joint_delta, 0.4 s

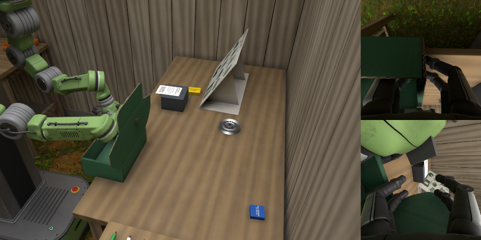R joints -6 4 65 27 97 -96 -50, 597 89 919, 12 93 -34, 5 34 94, 60, tips 18 -38 147, 18 38 147, -18 38 146, -18 -37 147. L joints -20 -21 69 66 32 -114 -38, 529 65 809, 35 -2 -94, 6 100 0, 6, tips 18 11 143, 18 -12 144, -18 -11 144, -18 10 144. Torso joints 617. Base. Camera 973 -842 1640, -17 77 -61, 98 21 0

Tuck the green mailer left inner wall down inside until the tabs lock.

R499500497501496506496501t500500499i500500499m500500500r500500500 L501501498497500501498494t500499500i500502499m500506499r500496499 B500500500
